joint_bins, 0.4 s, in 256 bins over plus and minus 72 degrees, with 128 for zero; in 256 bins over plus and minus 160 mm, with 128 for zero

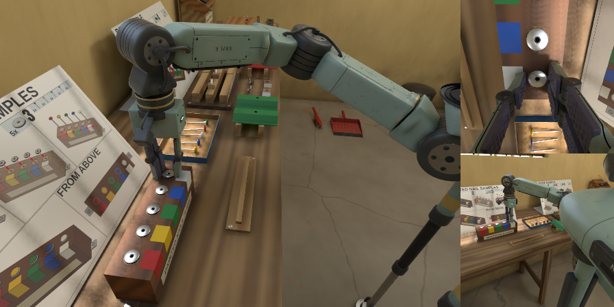R joints 12 110 -85 75 -72 100 -43, 738 273 99, 0 0 -100, 95 32 0, 27. Torso joints 577. Base. Camera 438 604 479, 34 -71 -62, -90 -44 1

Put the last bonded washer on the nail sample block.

128 129 129 127 129 129 127 62 128 128 128 128
